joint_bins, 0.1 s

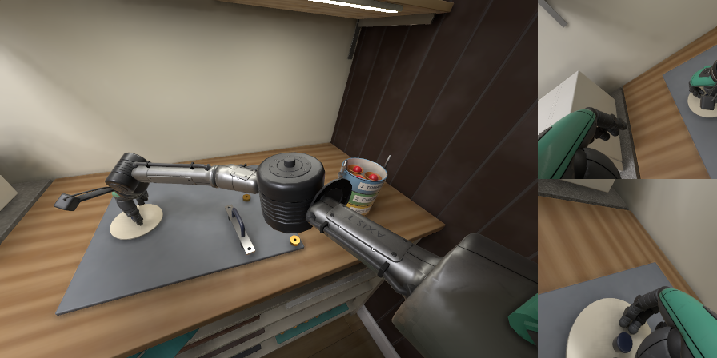R joints 93 -8 -97 49 68 -51 39, 624 165 35, 0 0 -100, 89 46 0, 36, tips 15 22 125, 23 73 125, 6 73 126, -10 40 66, -22 39 60. L joints 101 84 -53 124 84 -97 46, 418 331 313, 0 0 -100, -98 -17 0, 96, tips 15 12 123, 21 -106 124, 4 -106 125, -13 -107 122, -28 -104 102. Torso joints 223. Base. Camera 151 -33 459, 74 -32 -59, -36 -93 6

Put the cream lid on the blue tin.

128 128 128 128 128 128 128 94 128 129 128 128 128 128 128 126 128 128 128 128 128 128 128 128 128 128 128 128 128 128 255 128 128 128 128 128 128 128 128 128 128 128 128 128 128 128 128 128 128 128
